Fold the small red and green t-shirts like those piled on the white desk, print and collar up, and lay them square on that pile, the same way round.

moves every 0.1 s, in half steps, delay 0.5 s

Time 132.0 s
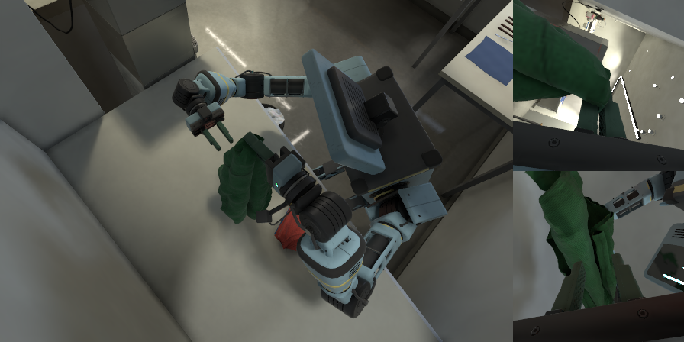C567 R494683348559504419581500559034e513721436 L503624321435509576484401497004e569684249

R519498475500506500500
R515498480500504500500
R511500486500502500500
R507500492
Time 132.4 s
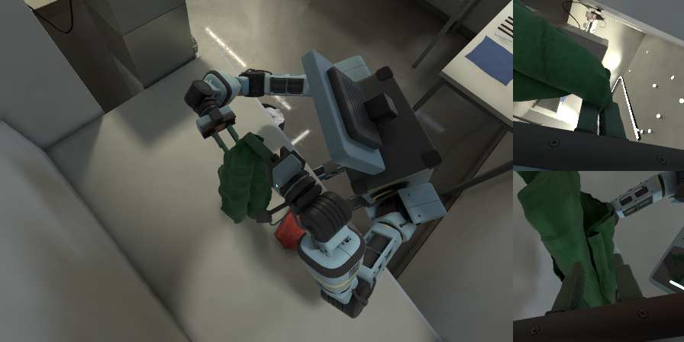C567 R500682343554503416584500554034e513722438 L503624321435509576484401497004e569684249

hold
hold
hold
R501500497
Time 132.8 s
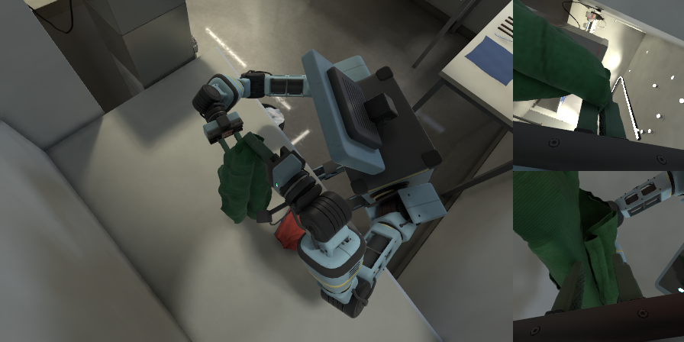C567 R504682338551504414586500551034e514723438 L503624321435509576484401497004e569684249

R504500494
R506500488
R507500483
R510502480
R509502478e498496492
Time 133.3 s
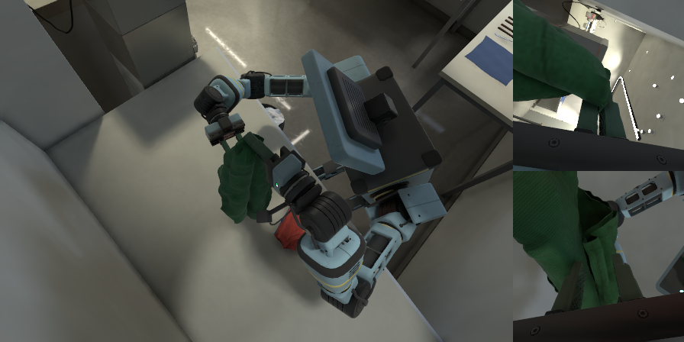C567 R505682337551504414586500551034e514723438 L503624321435509576484401497004e569684249

R509500478
R509500478
R510502475
R511500477
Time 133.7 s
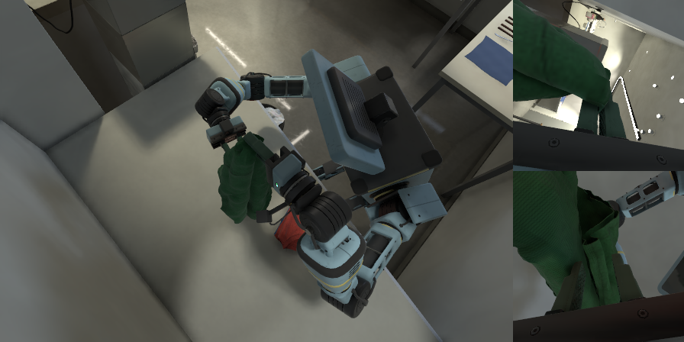C567 R506682334551504414586500551034e513723435 L503624321435509576484401497004e569684249

R510500480
R509502482
R506500488
R505500491
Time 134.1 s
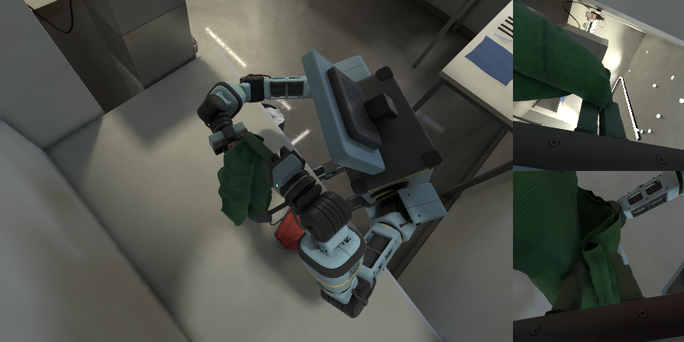C567 R508682329551504414586500551034e513723432 L503624321435509576484401497004e569684249

hold
hold
hold
hold
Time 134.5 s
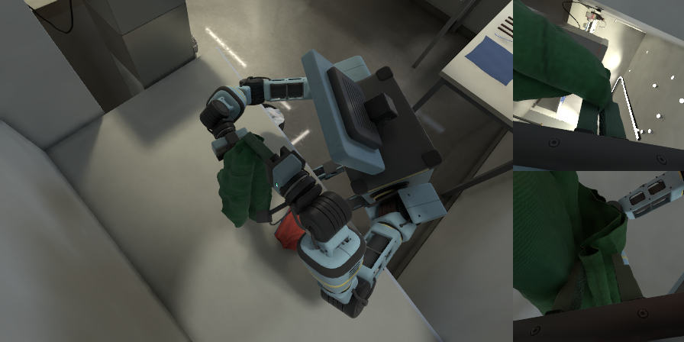C567 R510682325551504414586500551034e513723430 L503624321435509576484401497004e569684249

hold
hold
hold
hold
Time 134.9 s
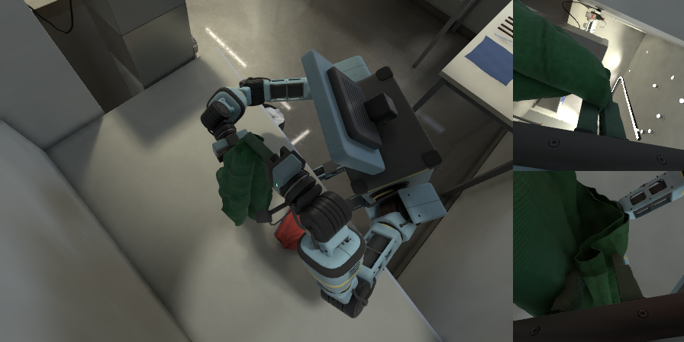C567 R511682325551504414586500551034e513723430 L503624321435509576484401497004e569684249

hold
R501500497500500500490
R504500494500500500490
R505500491500500500490
R505500491500500500490
R502500495500500500497
R502500499500500500504
hold
R500500500500502500491
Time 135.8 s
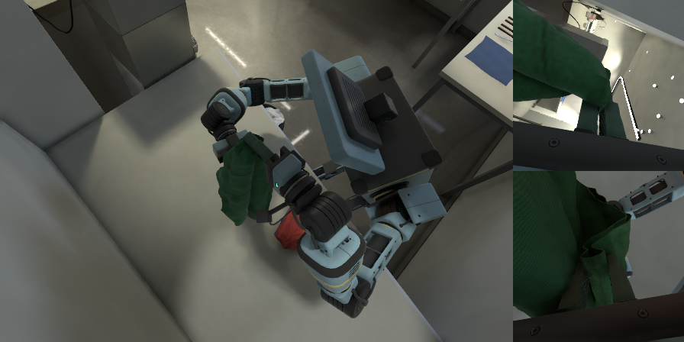C567 R511682323551503414586500551020e513723429 L503624321435509576484401497004e569684249

R498500501500502500491
R500500500500500500495
R500500500
hold
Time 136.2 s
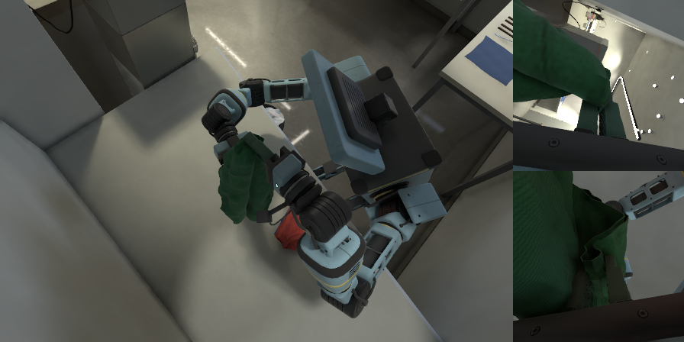C567 R512682323551504414586500551018e513723428 L503624321435509576484401497004e569684249

hold
hold
hold
hold
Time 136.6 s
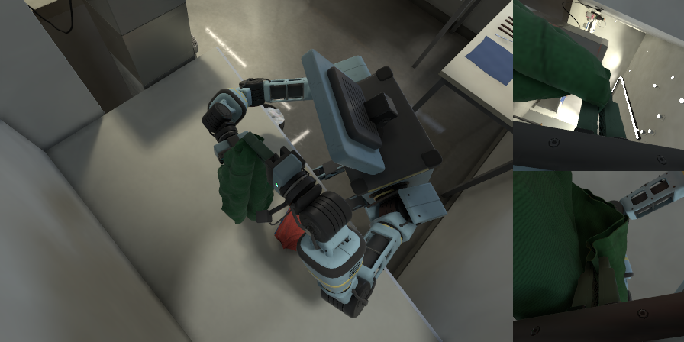C567 R512682323550504414586500550003e513723429 L503624321435509576484401497004e569684249

hold
hold
hold
hold
hold
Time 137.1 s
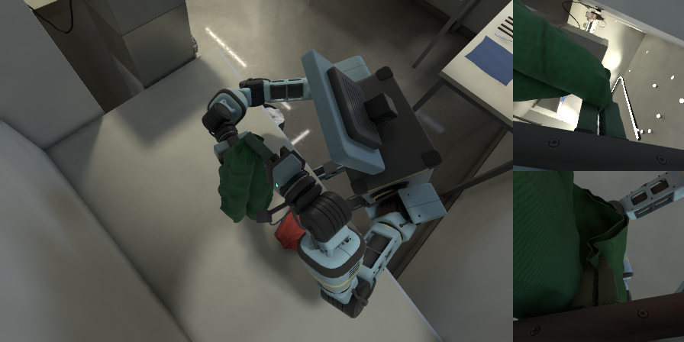C567 R512682323550504414586500550003e513723429 L503624321435509576484401497004e569684249

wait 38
R496502506502502504500 L500502500497500499500
R493504514503504507500 L500506500496498500500
R489504523508508512500e499482531 L499508503494496501500
R483506530510510515500e499474540 L499510503491496500500
R480506538511512519500 L501512502488494499500
R478508542513512523500 L500514500487494500500
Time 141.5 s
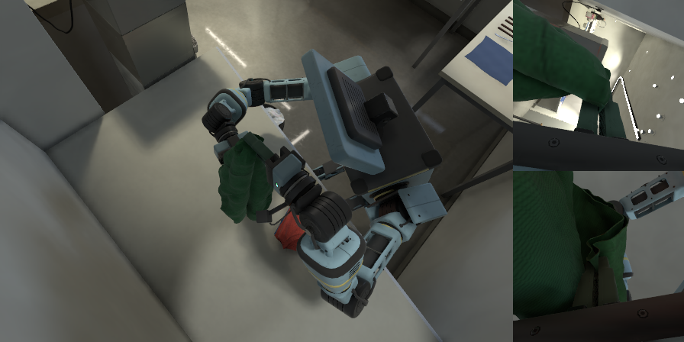C567 R511683323550504413587501550003e513723429 L503625321435509576483401498004e569684249

R476504547514514524500 L498514501487494500500
R473502550513514523500 L499514503487492500500
R471498551513514523500 L500512504488492499500
R469496552515514522500e509466542 L499514503488492497500
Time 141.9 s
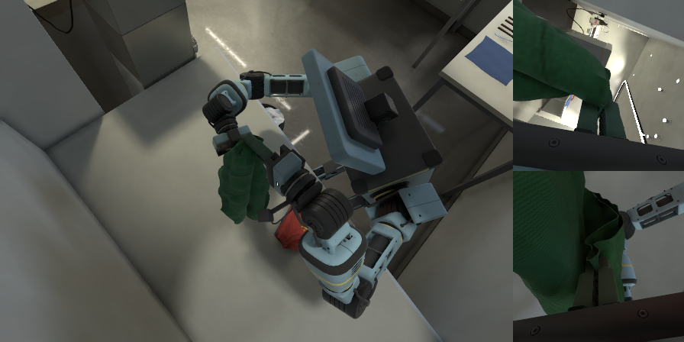C567 R508684330542515411590507544003e513718437 L503627321433514573483401503004e570683249

R469490552515514522500e511464541 L500514500486494498500
R468484553513514523500e512466539 L500514500487494500500
R468480553513514523500e513466536 L499516503487492500500
R468478553513514523500e513464532 L499514503487492500500
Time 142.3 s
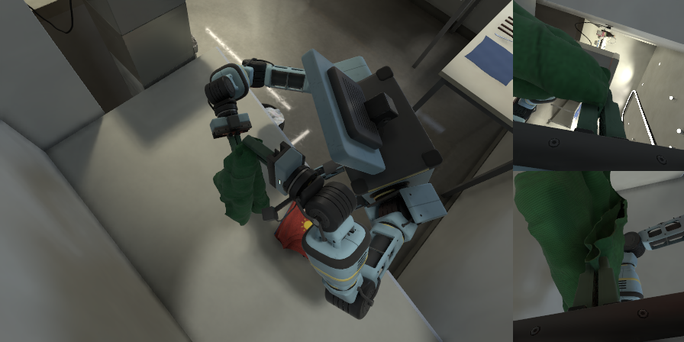C567 R502684340528531409591520535003e514712447 L503630322429521567482402511004e571680249

R469474550513514523500 L498514501487494500500
R470470548513514523500 L500514500488494499500
R470466543515514522500 L500514500488492499500
R471462541515514522500 L499512503487492500500
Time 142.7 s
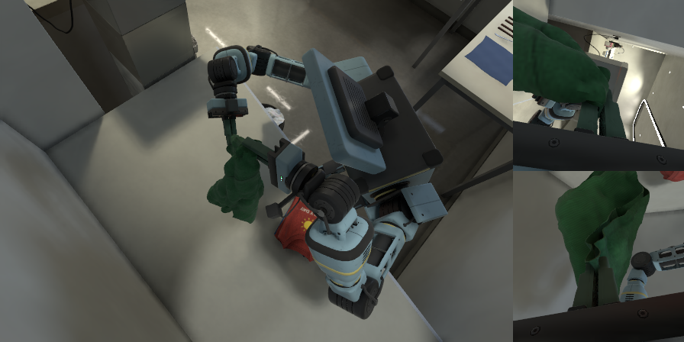C567 R495681352512543411590532528003e516705456 L503633322426528561480404520004e572678249

R472460538513514523500 L499512503487492500500
R473460537514514524500 L499514503488492497500
R477460531514514524500 L500514500488494497500
R480458523513514523500 L500514500487494500500
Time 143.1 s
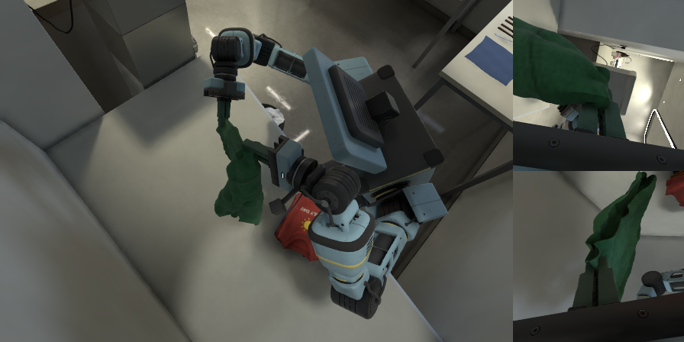C567 R487674363492554416586547522003e519697460 L503636322422534553478407528004e572675249

R481460520513514523500 L500514500487492500500
R483462519513516523500e511462499 L500514500487492500500
R485464516513516523500e513462498 L500514500487492500500e505488506
R488466512513514523500 L500514500487492500500
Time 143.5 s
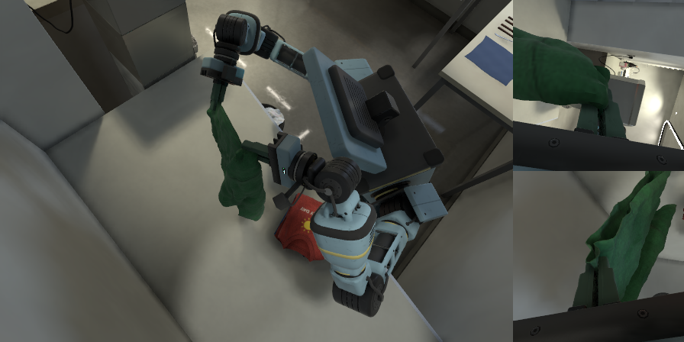C567 R483666370476558422579558519003e520689462 L502639323420539546475409534004e572673250

R490470507512512521500 L500510500488494499500
R492478506510512517500 L500510500490494498500
R494482505509508514500 L500508500492496497500
R495488504504506509500 L500506500495498498500
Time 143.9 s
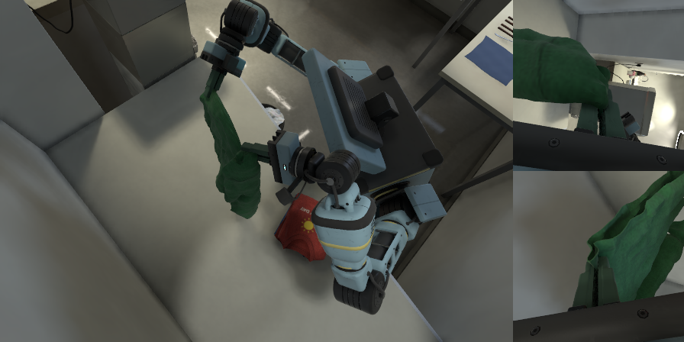C567 R479658373457560432570569516003e522681461 L502643323418543538473413541004e573671252

R497494504503504505500 L499502498496498500500
hold
L502500499
hold
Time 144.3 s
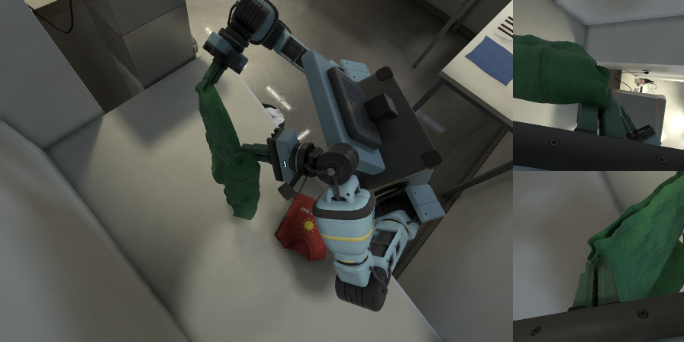C567 R477653375444558440562577517003e523676459 L502645323417547531471416546004e573669253

hold
hold
hold
hold
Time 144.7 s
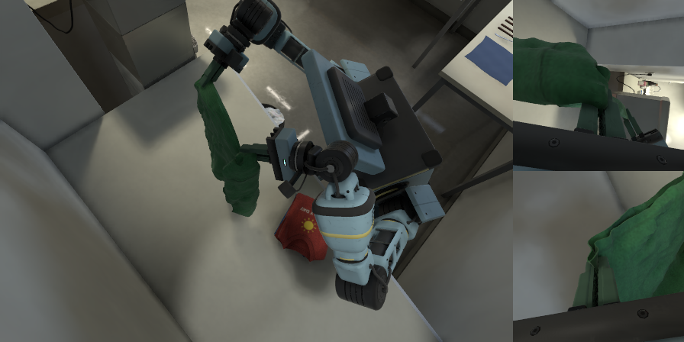C567 R477652375442557442560578517003e523675459 L502645323417547530470417548004e573668253

hold
hold
B500498501
B500494503
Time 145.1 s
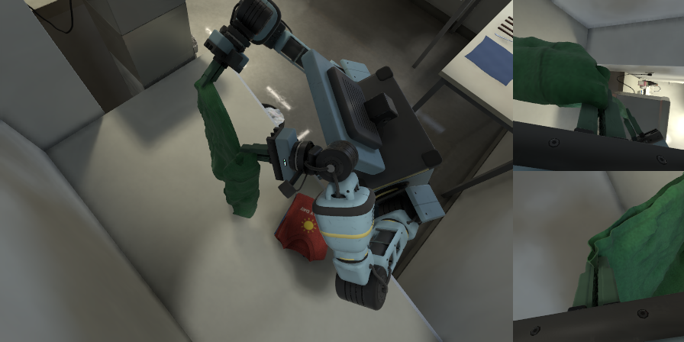C567 R477652375442557442560578517003e523675459 L502645323417547530470417548004e573668253

L500500500500500500500 B500490506
B500485509
B500481512
B500477515
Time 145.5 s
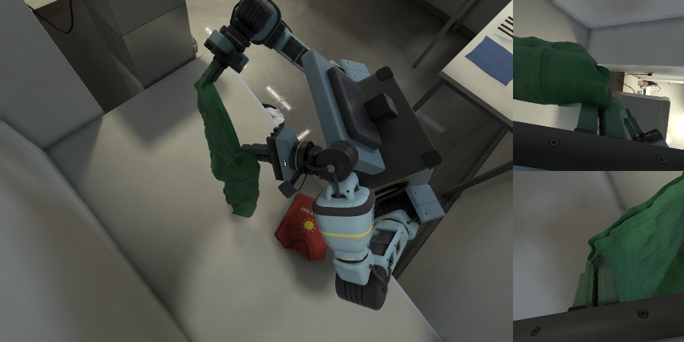C567 R477652375442557442560578517003e523675459 L502645323417547530470417547004e573668254

B500474517
B500471518
B499469520
B499466522
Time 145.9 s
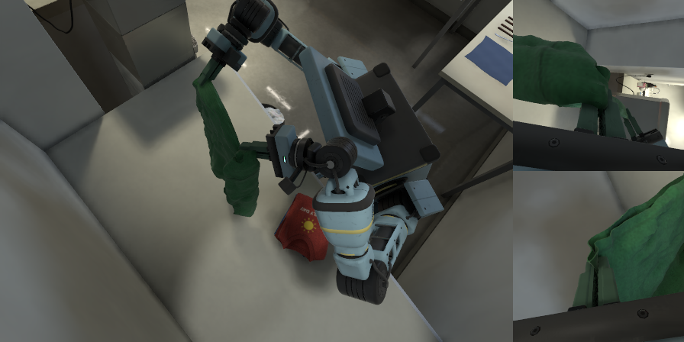C567 R475652377443557441560578519003e519675462 L502645326416547528469417546004e574669258

L502498499 B500464523
B500463523
B500463523
B500463523
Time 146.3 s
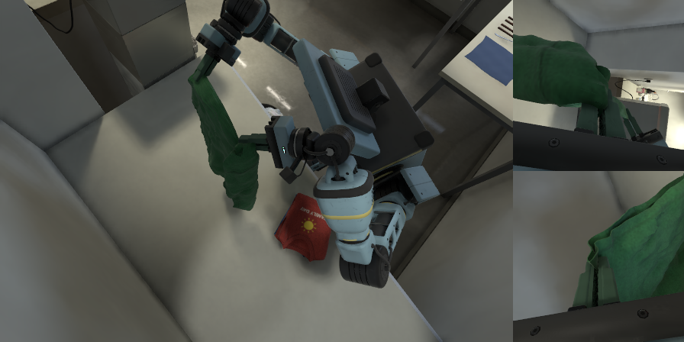C567 R471652380447557438558578522003e511675468 L501645331415547523467417545004e577669267

R500500500 B500464523
B500465523
B500466522
B500468520
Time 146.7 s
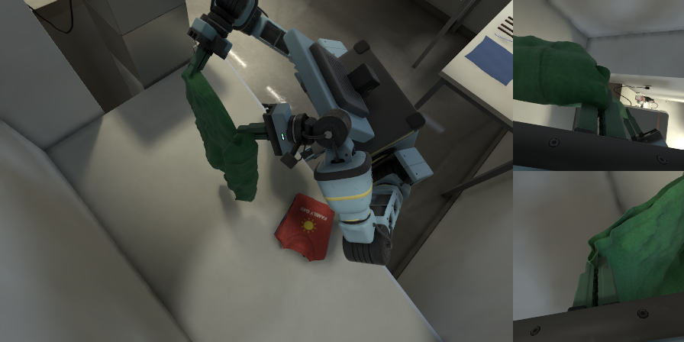C567 R466652385451557434557578526003e500675475 L499645338413547517463417542004e580669279

B500471518
B500474517
B500477515
B500481512
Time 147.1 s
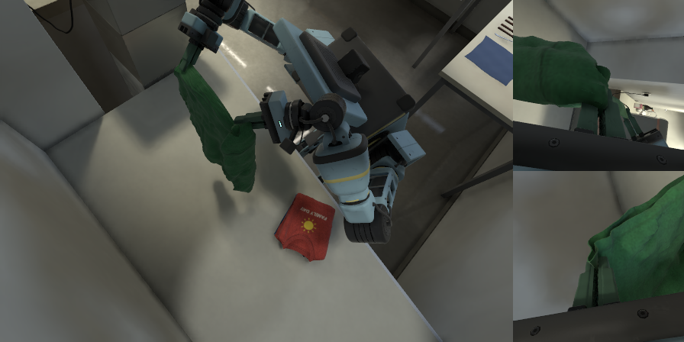C567 R461652388457557430555578530003e488675480 L497645344412547510460417539004e582669291

B500485510
B500489507
B500493504
hold
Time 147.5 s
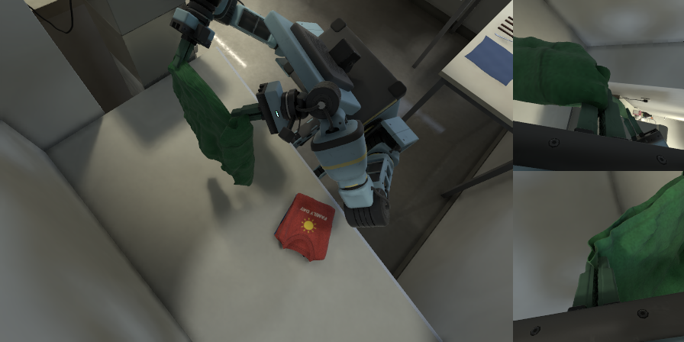C567 R457652391460557428553578533003e480675484 L496645348412547506459417538004e583669300

hold
hold
hold
hold
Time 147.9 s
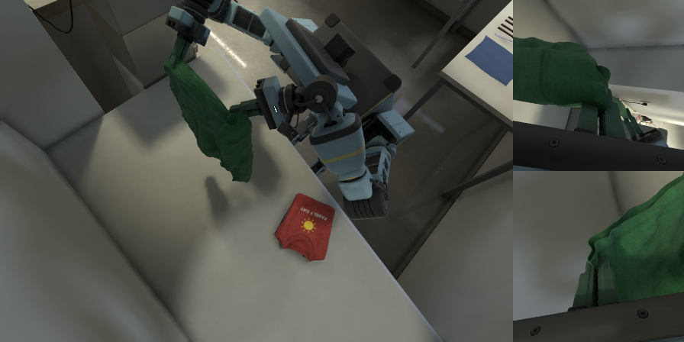C567 R456652392462557427552578534003e476675486 L495645350412547504458417537004e584669304

R500500500 L500500500
R500500500 L500500500
hold
hold
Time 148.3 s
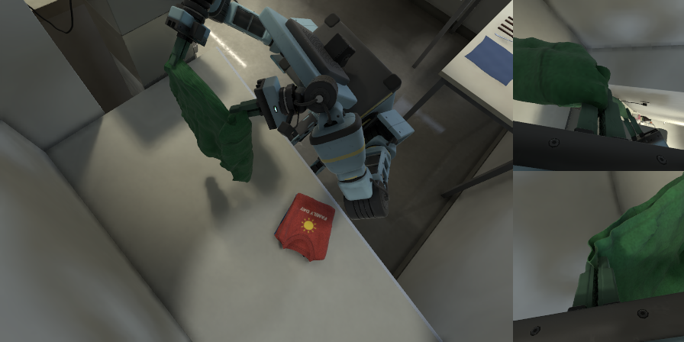C567 R456652391462557428552578534003e476675486 L495645350412547504458417537004e584669304

hold
hold
hold
hold
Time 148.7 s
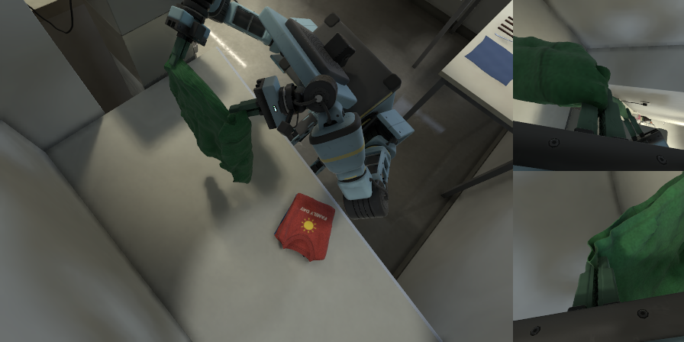C567 R456652391461557428552578534003e476675486 L495645350412547504458417537004e583669304

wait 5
R492504497501502502500 L493502494
R484508494502504504500 L483506488497498499500
R472514489503506505500 L470512483496496500500
R464518484503508507500 L459516480496496500500
R457522480504510509500 L450518475496496500500
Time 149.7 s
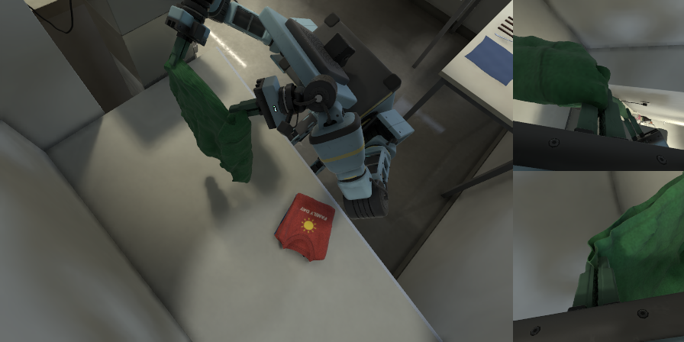C567 R456652391461557428552578534003e476675486 L495645350412547504458417537004e583669304

R453524480503512512500 L446520470495494498500
R450524479503512512500 L443522469493494499500
R450524479505512511500 L442522470494494501500
R450522479505512511500 L441522468494494501500
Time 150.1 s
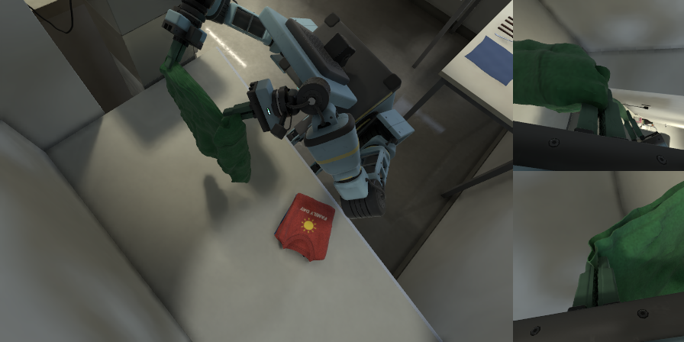C567 R449654388455557431550580533003e475676484 L488648346412547501457418538004e581670305

R450522479503512512500 L442522468493494499500e476506516
R453522480503512512500 L443522469493494499500e477502517
R451522481504514514500 L442522470496494500500e475502521
R451522481504514514500e500500476 L441522468496494500500
